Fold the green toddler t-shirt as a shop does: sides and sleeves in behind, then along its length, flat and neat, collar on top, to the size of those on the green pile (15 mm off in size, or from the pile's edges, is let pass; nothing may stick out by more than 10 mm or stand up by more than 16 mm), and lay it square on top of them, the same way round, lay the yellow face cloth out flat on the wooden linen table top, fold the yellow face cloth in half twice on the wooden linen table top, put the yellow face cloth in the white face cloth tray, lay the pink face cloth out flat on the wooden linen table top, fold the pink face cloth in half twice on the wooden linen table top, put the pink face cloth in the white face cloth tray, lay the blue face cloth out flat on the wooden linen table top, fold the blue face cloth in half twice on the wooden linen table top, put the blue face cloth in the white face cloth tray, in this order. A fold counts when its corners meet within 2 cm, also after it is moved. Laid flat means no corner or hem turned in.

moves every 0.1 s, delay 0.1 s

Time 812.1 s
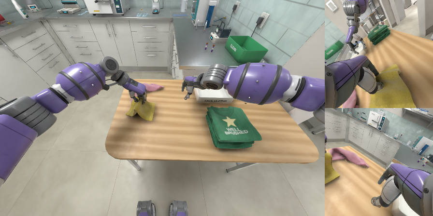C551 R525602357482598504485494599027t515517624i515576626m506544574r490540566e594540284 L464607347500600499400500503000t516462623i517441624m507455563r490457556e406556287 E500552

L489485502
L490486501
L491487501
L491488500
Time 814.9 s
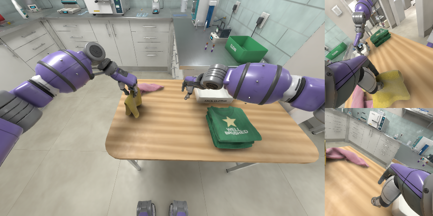C551 R525602357482598504485494599027t515517624i515576626m506544574r490540566e594540284 L455595348500600499400500503000t516462623i517441624m507455563r490457556e402551286 E500552

L506500500501500511500
L506501500501500513500t502484494
L507501500501500515500
L508501499501500517500
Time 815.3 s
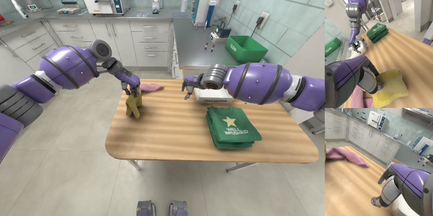C551 R525602357482598504485494599027t515517624i515576626m506544574r490540566e594540284 L457596348483599500401483503000t516463623i517442624m507455563r490457556e405547290 E500552

L509501499501500518500
L509501499501501518500
L510502500500501519500i502516494
L509502500501500519500
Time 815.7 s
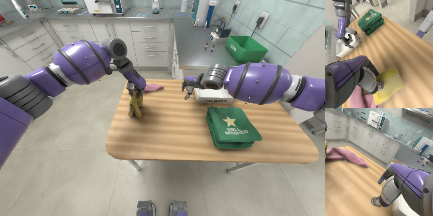C551 R525602357482598504485494599027t515517624i515576626m506544574r490540566e594540284 L459596348459591501409459503000t516463623i517442624m507455563r490457556e413544295 E500552

L508502500501500518500
L508502499501500517500
L507502499500500516500
L506501500501500514500
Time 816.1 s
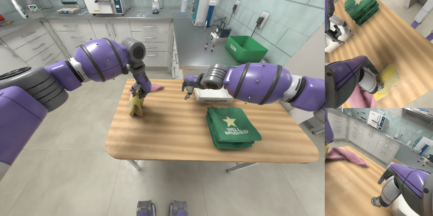C551 R525602357482598504485494599027t515517624i515576626m506544574r490540566e594540284 L462597348440580502420440503000t516464623i517443624m507455563r490457556e421542299 E500552

L506501500501501512500e520494507
L505501500501501510500e517494505
L503501499500500506500
hold
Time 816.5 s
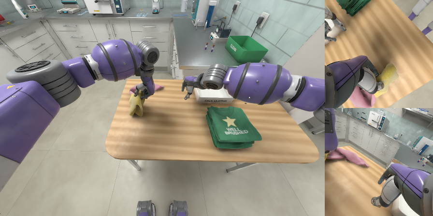C551 R525602357482598504485494599027t515517624i515576626m506544574r490540566e594540284 L463597348427568503432427502000t516464623i517443624m507455563r490457556e429540301 E500552

hold
hold
hold
R501499501 L503502500
R502498502 L506504500500500501500
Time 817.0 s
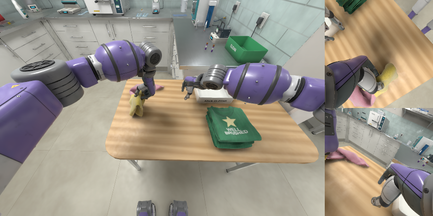C551 R525602357482598504485494599027t515517624i515576626m506544574r490540566e594540284 L464597348426567503433425502000t516464623i517443624m507455563r490457556e430540302 E500552

R503496504 L508506500
R503496504499500501500 L509507500500500501500
R503496505 L511508500500500501500
R503496505499500501500 L512509500500500502500
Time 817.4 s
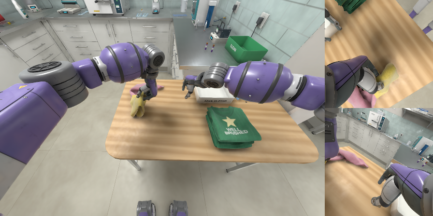C551 R525601359481598503485494599027t515517624i515576626m506544574r490540566e594540284 L466599348425566503434425502000t516464623i517443624m507455563r490457556e433541302 E500552

R503495506 L513509500
R504494506499500501500 L513509500
R504494506499499501500 L514510500
R505494506 L515511499
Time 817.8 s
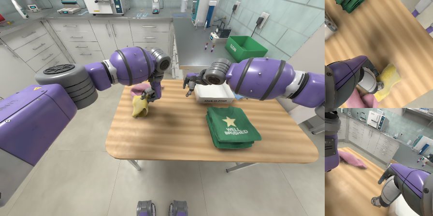C551 R527599361480598502485495599027t515517624i515576626m506544574r490540566e594538284 L471603348424565503435424502000t516464623i517443624m507455563r490457556e439543302 E500552

R505495507499500501500 L515511499
R505494507499500501500 L515511500
R504494507499499501500 L516511500
R505494506 L515511500
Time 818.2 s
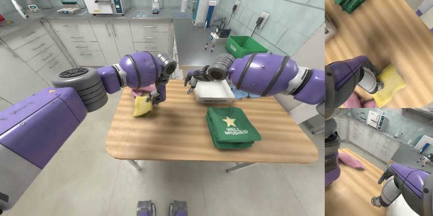C551 R529596364479598500485497599027t515517624i515576626m506544574r490540566e593537285 L478608348424565503435424502000t516464623i517443624m507455563r490457556e447546302 E500552

R504494506499500501500 L516510499
R505494507499500501500 L516510499
R504494506 L515509500
R504495506499500501500 L514509500
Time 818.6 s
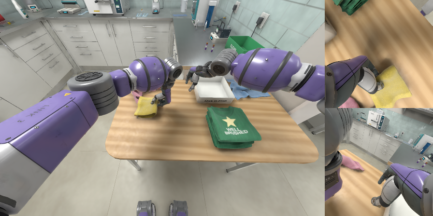C551 R531594366478597499484498599027t515517624i515576626m506544574r490540566e593536285 L485612347424565503435424502000t516464623i517443624m507455563r490457556e455548301 E500552

R504495506 L514508499
R504496506499499500500 L514508499
R503496504499499500500 L512507499
R503496504 L511506499
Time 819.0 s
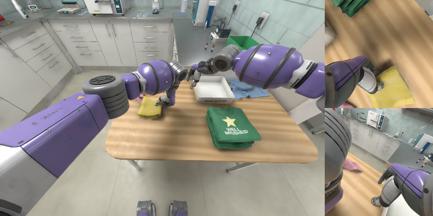C551 R532592368477597497484499599027t515517624i515576626m506544574r490540566e592535286 L490615347424565503435424502000t516464623i517443624m507455563r490457556e460549300 E500552

R503496504499500501500 L509505500
R502497503 L508504500
L504503500
hold
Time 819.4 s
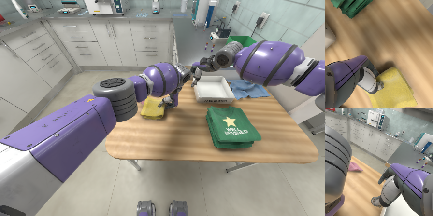C551 R533591370476597496483500599027t515517624i515576626m506544574r490540566e592535286 L494617347424565503435424502000t516464623i517443624m507455563r490457556e466550298 E500552

R500500500 L500500500
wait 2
L500499500
L499498500500500499500t501484495i501514495
L498498500t501487496i501511496
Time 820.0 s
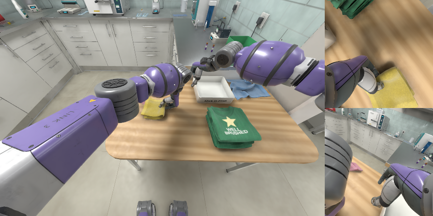C551 R533591370476597496483500599027t515517624i515576626m506544574r490540566e592535286 L494617347424565503435424502000t516464623i517443624m507455563r490457556e466550298 E500552

L498498499500500499500t501488496i501510496
L499498499500500499500t501491497i501507498m499500502r500500502
L499497500500500499500t501499500i499500500m499501507r500502506
L498498500500500498500t500506501i499494501m500501506r500501507
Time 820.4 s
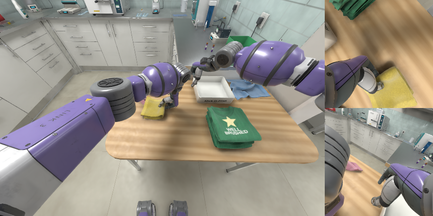C551 R533591370476597496483500599027t515517624i515576626m506544574r490540566e592535286 L493617347425566503434425502000t515464624i516442624m507455563r490457556e464550299 E500552

L499498499i499495501m500501508
L499498499500500499500t500509500i499492500r500501505
L499497500500500499500t501503500i500498500
L498498500t500506500i500495500m500500502
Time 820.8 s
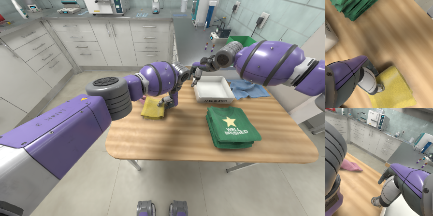C551 R533591370476597496483500599027t515517624i515576626m506544574r490540566e592535286 L493616346426567503433426502010t515470625i515435626m506457573r490459564e461550300 E500552

L498498500500500498500t500501500i500499500
L499498499t500506500i500494500
L499498500t500501500i500499500
L504498500t500505500i500495500
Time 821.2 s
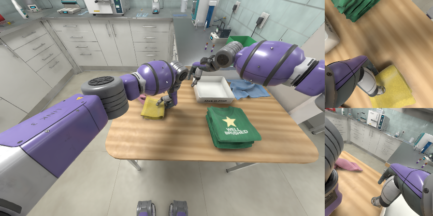C551 R533591370476597496483500599027t515517624i515576626m506544574r490540566e592535286 L492615346428569503431427502016t515475625i515431626m506457574r490460566e458550300 E500552

L509498500t500502500i500499500
L512497499t500504500i500496500
L512497500t501501500i500499500
L512498500500500499500t501503500i500497500
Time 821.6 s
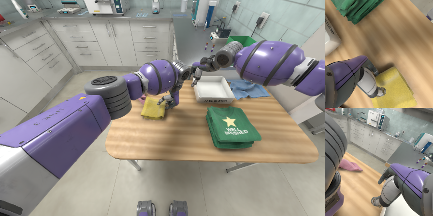C551 R533591370476597496483500599027t515517624i515576626m506544574r490540566e592535286 L495614346428569503431427502022t515479625i515428626m506457574r490460566e461549300 E500552

L512498500t500502500i500499500
L511498500t500503500i500498500
L511498500
L507499501
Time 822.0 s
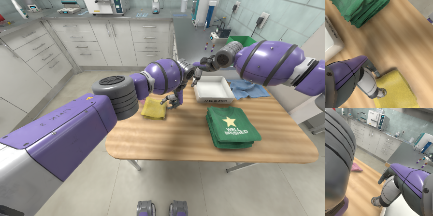C551 R533591370476597496483500599027t515517624i515576626m506544574r490540566e592535286 L500613346428569503431428502026t515481625i515425626m506457574r490460566e467548299 E500552

Li500499500
hold
hold
L504489500
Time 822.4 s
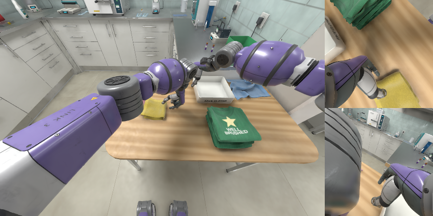C551 R533591370476597496483500599027t515517624i515576626m506544574r490540566e592535286 L502613346428569503431428502027t515483625i515424626m506457574r490460566e469548298 E500552

L508480500
L507483499
L503494499
hold
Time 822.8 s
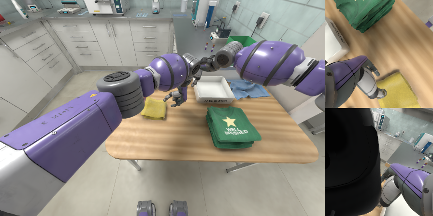C551 R533591370476597496483500599027t515517624i515576626m506544574r490540566e592535286 L504607346428570503430428502028t515483625i515424626m506457574r490460566e470545298 E500552

hold
hold
L492493501500499498500e482495507
L483487501500498495500
